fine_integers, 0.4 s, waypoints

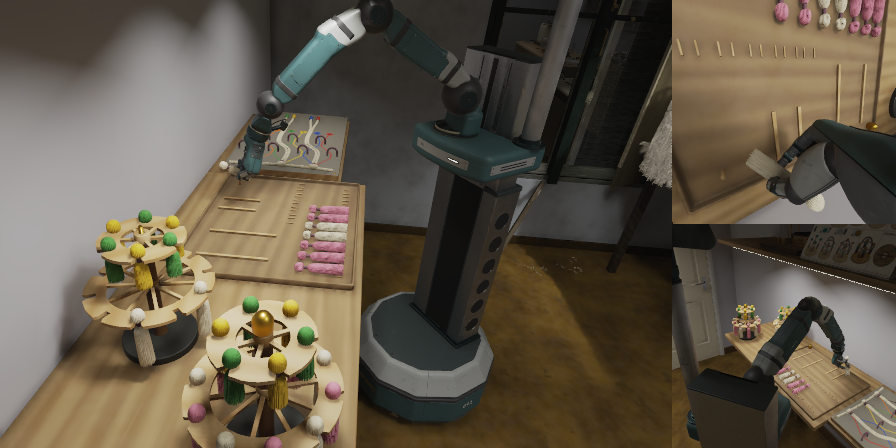R 632 -281 88, 27 -72 -64, 27 69 -67, 8, tips 16 31 124, 15 63 125, 7 45 63. Base. Camera 1049 901 658, -47 -72 -51, -85 52 6
63223,-28115,8814,2112,25459,-10881,758,1559,3109,12417,1517,6252,12513,666,4483,6311,0,0,0

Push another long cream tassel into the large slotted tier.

73584,-16926,8691,1943,22791,-9763,0,1757,5275,11630,1868,4087,11636,659,4487,6304,-3,0,0
